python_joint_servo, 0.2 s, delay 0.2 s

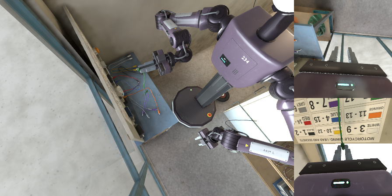R joints 61 50 -48 135 -60 -89 124, 551 -177 552, 98 -19 -1, 19 98 0, 11. L joints 57 73 -80 123 -63 -32 131, 407 270 165, 30 0 -96, 0 100 0, 30. Torso joints 859. Base. Camera 677 137 1125, -12 -29 -95, -87 50 -4
right.servo_j([1.071, 0.871, -0.836, 2.349, -1.047, -1.548, 2.162])
right.gripper.move(0.011)
left.servo_j([0.998, 1.270, -1.400, 2.151, -1.095, -0.555, 2.292])
left.gripper.move(0.030)
torso.move(0.859)
base.move(0.000, 0.000, 0.000)

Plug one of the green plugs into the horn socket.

right.servo_j([1.192, 0.841, -0.801, 2.330, -1.058, -1.528, 2.109])
right.gripper.move(0.000)
left.servo_j([0.998, 1.270, -1.401, 2.152, -1.094, -0.556, 2.291])
